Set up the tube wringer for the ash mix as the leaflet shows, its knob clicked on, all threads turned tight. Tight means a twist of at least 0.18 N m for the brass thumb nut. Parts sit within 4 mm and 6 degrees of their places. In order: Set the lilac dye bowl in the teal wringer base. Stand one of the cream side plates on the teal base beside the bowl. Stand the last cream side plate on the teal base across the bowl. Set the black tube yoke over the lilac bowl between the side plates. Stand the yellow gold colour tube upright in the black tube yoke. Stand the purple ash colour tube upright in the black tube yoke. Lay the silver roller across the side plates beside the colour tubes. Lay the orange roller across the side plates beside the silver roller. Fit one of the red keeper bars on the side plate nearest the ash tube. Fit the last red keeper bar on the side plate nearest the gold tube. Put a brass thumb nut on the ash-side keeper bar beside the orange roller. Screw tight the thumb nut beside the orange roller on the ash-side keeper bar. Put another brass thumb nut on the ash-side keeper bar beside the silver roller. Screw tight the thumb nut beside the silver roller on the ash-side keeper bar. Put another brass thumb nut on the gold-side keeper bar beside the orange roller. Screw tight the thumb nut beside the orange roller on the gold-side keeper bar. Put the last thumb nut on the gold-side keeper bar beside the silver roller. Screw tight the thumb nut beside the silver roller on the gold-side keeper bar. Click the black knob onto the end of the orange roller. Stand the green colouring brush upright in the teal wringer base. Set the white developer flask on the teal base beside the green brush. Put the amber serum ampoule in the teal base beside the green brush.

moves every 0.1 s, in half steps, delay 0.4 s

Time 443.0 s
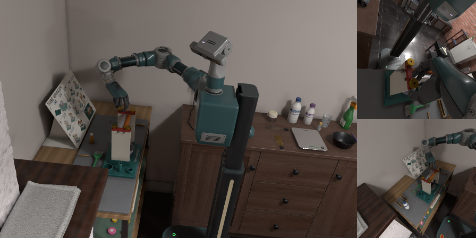C531 R449731647500600499588500452030t515524624i524569625m507569625r490540566l478539559e497676691

hold
R502500499500498500500
hold
Rt500504500i500496500m500496500
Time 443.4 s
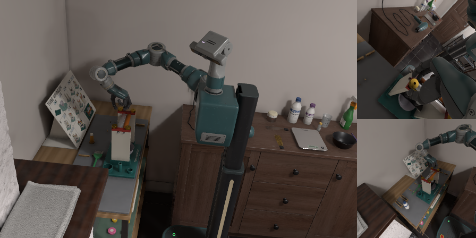C531 R449731647500600500597500523030t515524624i524569625m507569625r490540566l478539559e490668681

Rt500505500i500495500m500495500
R501500497500502500500i500495500m500495500
R501500497500504500500t500504500i500495500m500495500
R501500497500508500500t500504500i499495500m500501500
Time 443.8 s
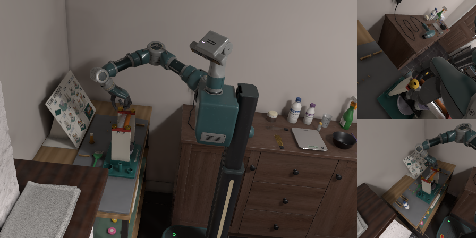C531 R450731647500600500595500532030t515524624i524569625m507569625r490540566l478539559e490667681

R501500497500514500500t500501500i499499500m500499500
R500500500501522502500t501506498i499498499m500496498r500500499l501500499e501500502
R500500500501536502500t502509497i499496498m499493497r500500497l501500497
R502500499501554502500t502508498m499494498
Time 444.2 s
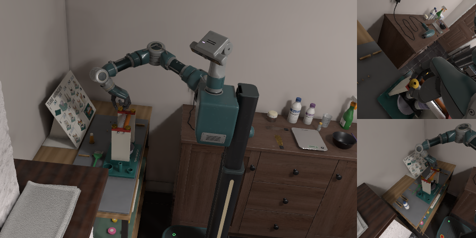C531 R449731647500600500595500531021t515529624i524565625m507565625r490540566l478539559e490667680

R502500499501580502500r500500497l501500497e520508526
R503498501501602502500t501507498r500500497l501500498
R503498501499612503500t501508498l500500498e549508553
R504500500499614503500t501509498i499495499m500494498r500500497l500500498
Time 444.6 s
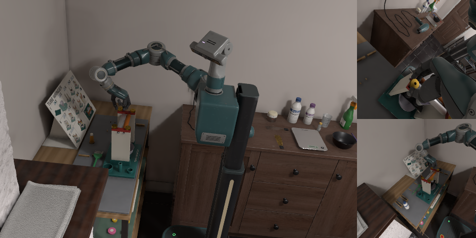C531 R449731647500600500599500514019t515530624i524563625m506565625r490540565l479539558e490668681

R504498500501614502500t501511497l500500498e571502561
R504498498501614502500r500501497l500501498
R504500498499614503500l500501498e591504560
R504500498499614503500
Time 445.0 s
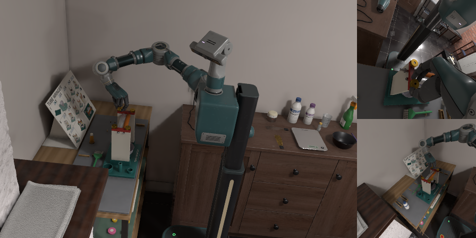C531 R449731647500600501586501450019t515530624i524563625m506565625r490540561l479539555e497669689

R504500500501610502500r500501499l500501499
R504500498501604502500e581504535
R503498496501592502500
R504500496501582502500t501509497r499501499l500501499
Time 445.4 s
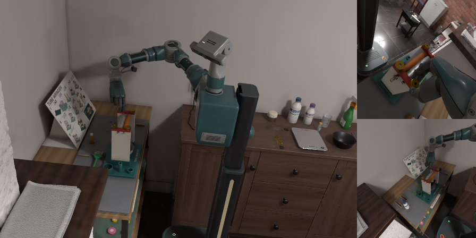C531 R449731647500600501532501405018t515530624i523563625m506564625r490540558l479540553e513670701

R504500496501578502500t501507498i500496499m500496498
R504500496501578502500i500497499m500496499r499501499e525520510
R503500496500578500500r500501500e513526507
R503500496500582500500i499497499e496526502
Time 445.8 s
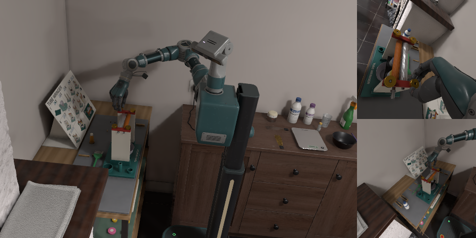C531 R450730648500600500450501413018t515530624i523563625m506564625r490541557l478541551e529670709

R503500496503586501500t501509498i499496499m500494498r500501500
R503500496503590501500t502510498i499495499
R501500497501598502500t502510497m500493497
R501500497501608502500
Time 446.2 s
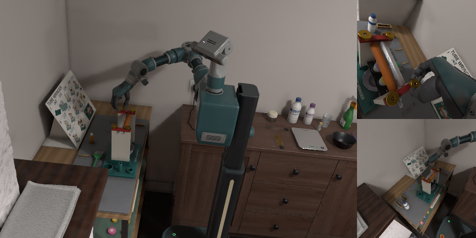C531 R450731647500600500412500453019t514530624i524563625m506565625r490542556l478542551e534673711

R503500496503614501500
R502500495502614499500e394476437
R501500497502614499500
R501500497502616499500e413468425
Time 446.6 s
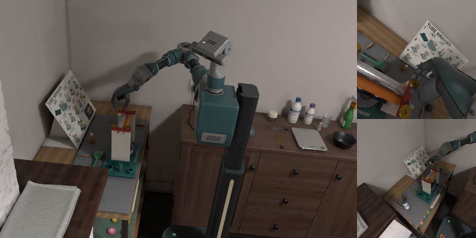C531 R450731647500600500400500506018t514530624i524563625m506565625r490543556l478542551e526673708

R503500496502616499500e428440420
R504498498502614499500e443440423
R502498499502586499500e465464448
R502498499502542499500
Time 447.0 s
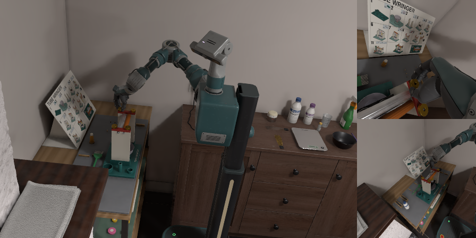C531 R450731647499600499443500582018t515530624i524563625m506564625r490543556l478542551e506669696

Rt500509498m500495499
Rt500507499i499497499m500496499
hold
Rt500506499m500497499
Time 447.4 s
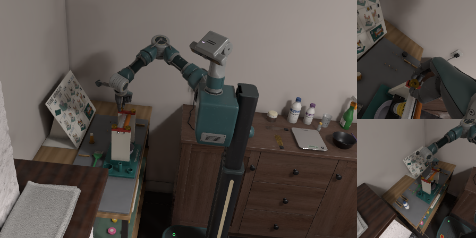C531 R450731646500600500515500599018t515530624i524563625m506564625r490543556l478542551e494659682

R503500496500496500500t500503499i500499499m500499499
R504498496500492500500t500500499i501500500m500501500
R504498496500478500500t500499500i500501500m500501500
R503498496500462500500t500498500i500502500m500502500
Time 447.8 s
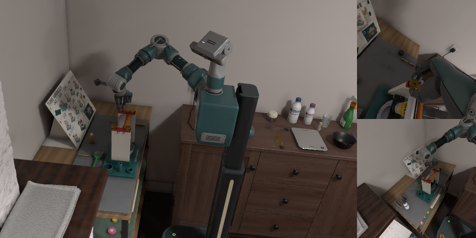C531 R450731647500600500520500598019t515530624i524563625m506564625r490543556l478542551e493658681

R504498498500436500500t500497500i499502500m500502500
R504498498500410500500t500497500i500503500m500503500e545496545
R504498498500396500500i500502500
R504498498499394498500i500502500e574510566
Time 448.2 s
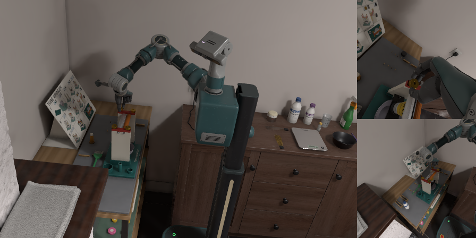C531 R450731646500600500509500600022t515528624i524565625m506565625r490543556l478542551e494658682

R502500499499394498500m500501500r500500503l500499501
R502500499497394499500t500499500i500501500r500499504l501498505e596548575
R504500500498394501500r500498507l500498504
R503498501498394501500r500499504l501499506
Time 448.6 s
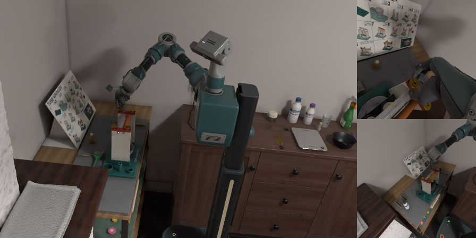C531 R450731646500600500447500585028t515525624i524568625m506569625r490543556l478542551e503658690

R500498500500400500500r500500503
R500498500500410500500r500500502l501499504
R500500500497416499500r500500502l500500502
R500500500497420499500l500500501
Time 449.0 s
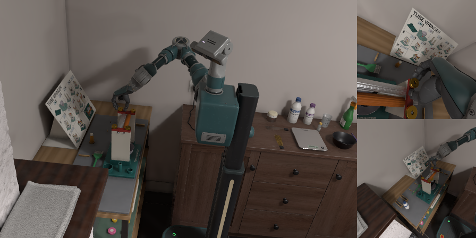C531 R451731647500600500403500524029t515525624i524569625m506569625r490541562l478540555e521666705

R500498500497422499500r500499501
R499498498498420501500e487518497
R499498498500416500500r500499501e476530497
R501500497499412498500e460536491
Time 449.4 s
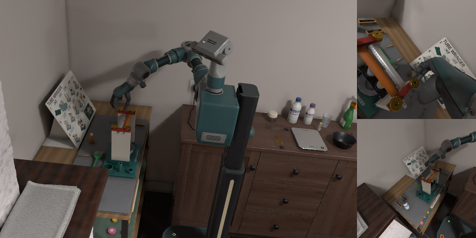C531 R451731647500600501406501467029t515525624i524569625m506569625r490541564l479539559e533672710

R501500497499404498500
R501500497497396499500
R501498497498392501500
R500498496500392500500e418498456
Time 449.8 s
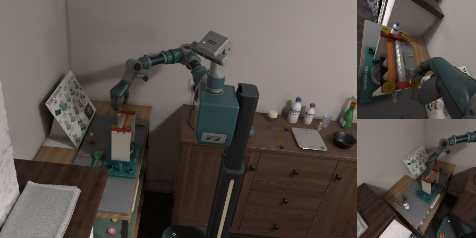C531 R450730647500600501445501416029t515525624i524569625m506569625r490540566l479539559e532676710

R500498496500392500500
R501500497500392500500e417490443
R503500496501392497500
R501498497502394499500e432488440
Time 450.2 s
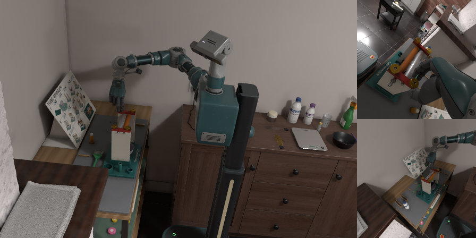C531 R450731647500600500516500401029t515525624i524569625m506569625r490540566l479539559e518679705

R503498496502394499500e443484444
R504498498503392501500e455456447
R504498498503392501500e465438448
R502496499502400499500e476442456
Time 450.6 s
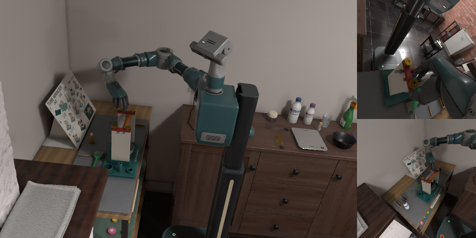C531 R449731647500600499580499440029t515525624i524569625m506569625r490540566l479539559e501678694

R502498499502436499500
R502500499500476500500
R502500499500496500500
hold
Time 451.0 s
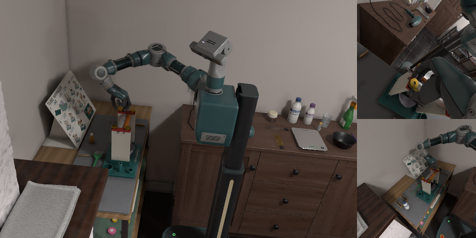C531 R450731646500600500599500513029t515525624i524569625m506569625r490540566l479539559e491670683

Rt500502500i500497500m500497500
R501498497t500504500i500495500m500495500
R499500498500502500500i500495500m500495500
R500500500500506500500t500503500i500495500m500495500
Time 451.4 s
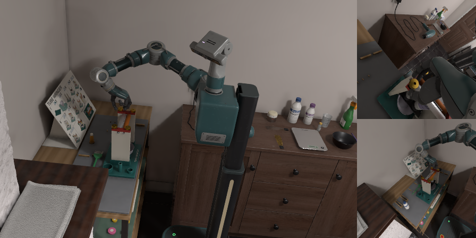C531 R450731647500600500595500532029t515525624i524569625m506569625r490540566l479539559e490667680

R502500499501508502500t500503501i499500500m500500499
R502500499501512502500t500501501i500501500m500501500
R501500497500518500500t501503499i499497499m500497499
R501498497500532500500t501508497i499493498m500493498r500500497l500500498
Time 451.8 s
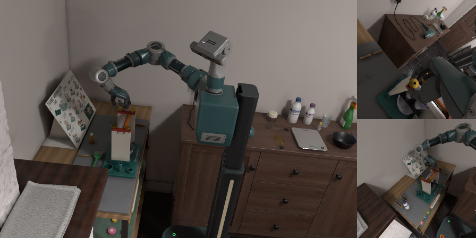C531 R449731647500600500595500531022t515528624i524565626m506565626r490540566l479539559e490667680

R501498497500550500500t501511496i499492498m500492497l501500497e508506512
R502500499501576502500r500500497
R503498501501600502500t501511497m500493498r500500497l501501497e533506539
R503498501501612502500
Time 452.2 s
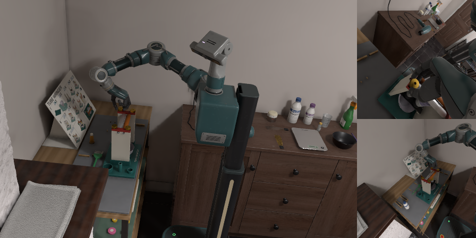C531 R449731647500600500598500520020t515529624i524564625m506565625r490540566l479539559e490667681

R503498501501614502500t502511497r500500497l500500498e558506558
R504498500501614502500r500501497l500500498
R504498500501614502500e581502562
R504498498499614503500r500501497l500501498
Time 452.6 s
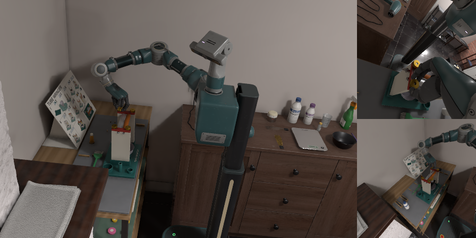C531 R449731647500600500592500462019t514530624i524563625m507564625r490540561l479540555e494669686

R504498498502612504500
R504498500502610504500e591502546
R505500497502606504500r500501499l500501499
R504498496499596503500
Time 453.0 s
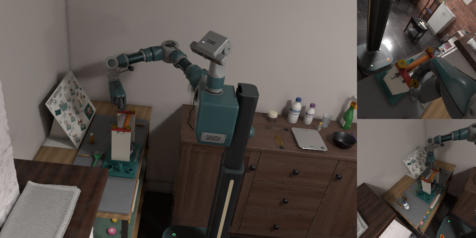C531 R449731647501600501544500410019t515530624i524563625m507564625r490541559l479540553e508670698

R504498496501584502500
R503500496500578500500
R504500496500576500500e528514511
R504500496501576502500e515526508
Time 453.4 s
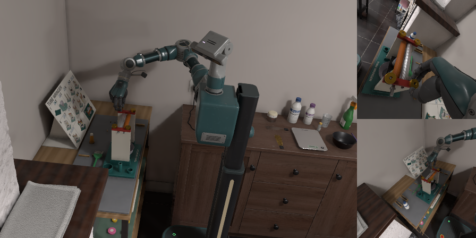C531 R450731648500600501467501406019t515529624i524563625m507564625r490542557l478541552e526670707

R504500496503576501500e500530504
R503500496502582499500
R501500497500588500500
R503500496501596502500
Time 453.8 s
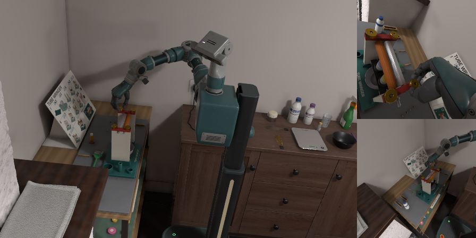C531 R450731647500600500417500444018t515529624i524563625m507564625r490542556l478542551e534671710

R503500496503604501500
R503500496503612501500
R501500497502616499500e395472439
R501500497502616499500
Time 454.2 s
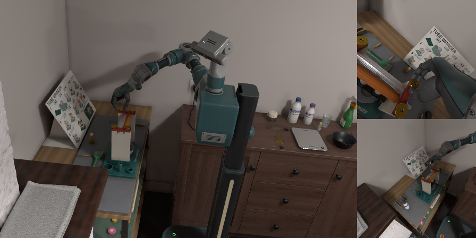C531 R450731647500600499400500500018t515530624i524563625m507564625r490542556l478542551e531674710

R503500496502616499500e409474427
R503500496502614499500e423456422
R503498496504614498500e436444422
R503498496504598498500e454456436
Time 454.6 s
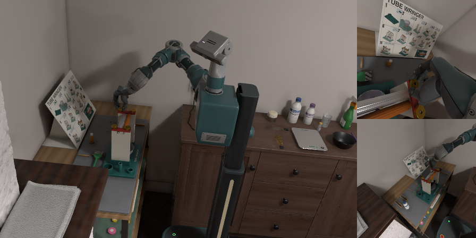C531 R450731647499600499430500572018t515530624i524563625m507564625r490542556l478542551e512670701

R504498498502556499500
R504498498500520500500
hold
hold
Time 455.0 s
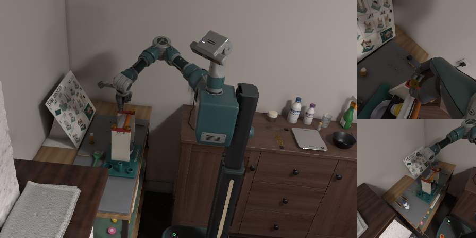C531 R450731646499600500504500600018t515530624i524563625m507564625r490542556l478542551e496661686

R502498495500494500500t500507498i499497499m499496498e501494497
R502498495500488500500t500501500i500499500m500499500
R504498496500476500500t500499500i500501500m500501500
R505498497499458498500t500499500i500501500m501502500
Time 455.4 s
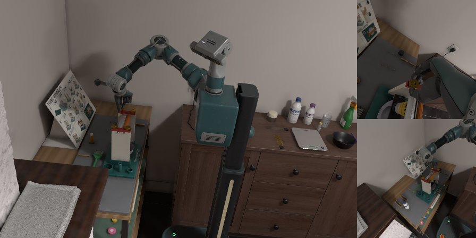C531 R450731646500600500520500598018t515529624i524563625m507564625r490542556l478542551e493659681

R504498498499430498500t500498500i500502500m500502500
R504498498500406500500t500497500i500502500m500503500e548494547
R504500498500396500500t500497500i500503500m500503500
R504498498499394498500t500499500
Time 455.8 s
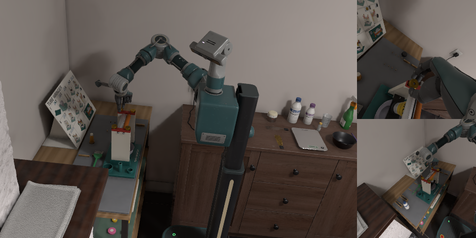C531 R450731646500600500511500599021t516528624i524564626m506564626r490542556l478542551e494658682

R504500498499394498500m500502500
R502500499497392499500i500501500r500499502l500499502
R503500501497392499500t500499500r500499504l501498503
R503498501498394501500l501497503
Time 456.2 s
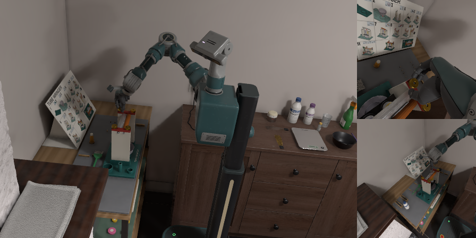C531 R450731646500600500444500583027t515525624i524567626m507568625r490542556l478542551e503657691

R500498500498404501500r500499506l501498503
R500498500498414501500l501498503
R499498498498418501500r500500504l500501504
R500498500498420501500r500500502l500501503
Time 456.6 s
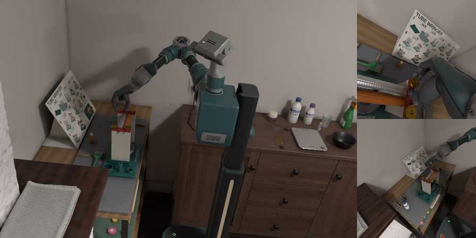C531 R451731646501600500402501520029t515525624i524569626m507569625r490541559l479540554e522665705

R500498500499420498500r500500502l500501502
R500500500499418498500l500500501e483522497
R499500498500414500500e470532495
R501500497498410501500e456536489
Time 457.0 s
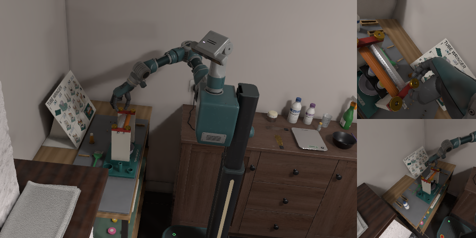C531 R450731647500600500409500458029t515525624i524569626m507569625r491540565l479539558e534672710

R501498497497404499500
R503498496499396498500
R500498496500392500500
R500500496500392500500e414500454
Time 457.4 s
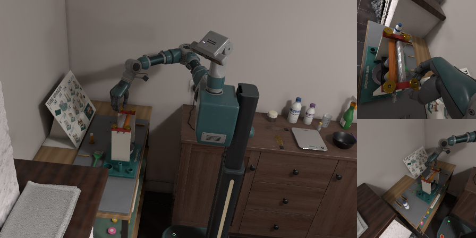C531 R450731647500600501448501415029t515524624i524569626m507569625r491540566l479539559e531676710

R501500497499392498500
R503498496499392498500e419488442
R503500496500392500500
R501498497503392501500e434490441
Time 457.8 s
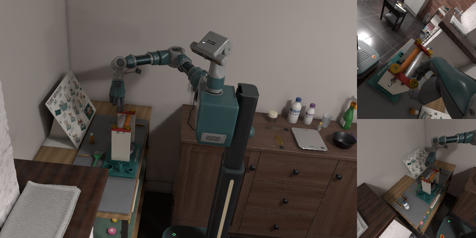C531 R449731647500600500519500402029t515524624i524569626m507569625r491540566l479539559e517679704

R501498497502392499500e444480443
R501498497502394499500e453452443
R504498498503394501500e466442450
R504498498503406501500e478452462
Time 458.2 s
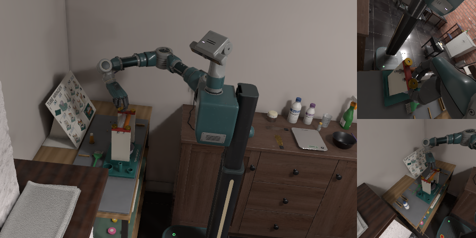C531 R449731646500600499583500444029t515524624i524569626m507569625r491540566l479539559e500678693

R504498498502444499500
R502498499500480500500
hold
hold
